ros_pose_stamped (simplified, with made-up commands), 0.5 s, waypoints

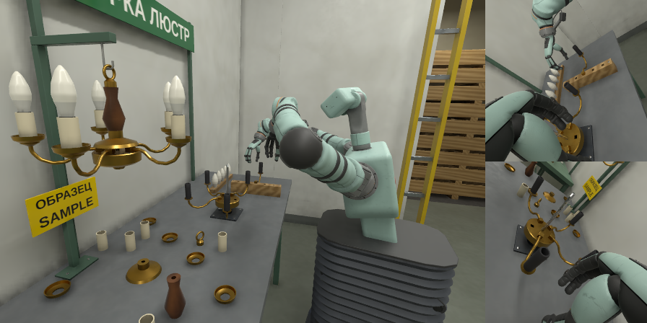R 593 -135 198, -2 3 -100, 43 90 2, 38, tips 13 14 105, 20 65 106, 5 64 106. L 378 165 302, 0 0 -100, -71 71 0, 46, tips 13 -10 105, 20 -69 105, 5 -69 105. Base. Camera 80 1013 498, 44 -87 -24, -89 -45 2
right_pose: {position: {x: 0.5931, y: -0.1347, z: 0.1985}, orientation: {x: -0.218, y: -0.976, z: -0.014, w: 0.015}}
right_gripper: {position: 0.0380}
right_thumb: {thumb_x: 0.0126, thumb_y: 0.0138, thumb_z: 0.1047}
right_index: {index_x: 0.0195, index_y: 0.0647, index_z: 0.1056}
right_middle: {middle_x: 0.0047, middle_y: 0.0641, middle_z: 0.1058}
left_pose: {position: {x: 0.3780, y: 0.1646, z: 0.3018}, orientation: {x: 0.384, y: -0.923, z: -0.001, w: 0.001}}
left_gripper: {position: 0.0461}
left_thumb: {thumb_x: 0.0128, thumb_y: -0.0101, thumb_z: 0.1047}
left_index: {index_x: 0.0198, index_y: -0.0687, index_z: 0.1053}
left_middle: {middle_x: 0.0052, middle_y: -0.0687, middle_z: 0.1051}
base: {forward: 0.0000, left: 0.0000, turn_left: 0.000}

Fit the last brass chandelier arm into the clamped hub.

right_pose: {position: {x: 0.6165, y: -0.3020, z: 0.1712}, orientation: {x: -0.047, y: -0.999, z: 0.000, w: -0.001}}
right_gripper: {position: 0.0377}
right_thumb: {thumb_x: 0.0127, thumb_y: 0.0136, thumb_z: 0.1047}
right_index: {index_x: 0.0195, index_y: 0.0648, index_z: 0.1056}
left_pose: {position: {x: 0.3779, y: 0.1643, z: 0.3019}, orientation: {x: 0.384, y: -0.923, z: -0.002, w: 0.001}}
left_gripper: {position: 0.0465}
left_thumb: {thumb_x: 0.0129, thumb_y: -0.0098, thumb_z: 0.1047}
left_index: {index_x: 0.0197, index_y: -0.0689, index_z: 0.1053}
left_middle: {middle_x: 0.0052, middle_y: -0.0680, middle_z: 0.1053}
base: {forward: -0.0001, left: -0.0001, turn_left: 0.000}
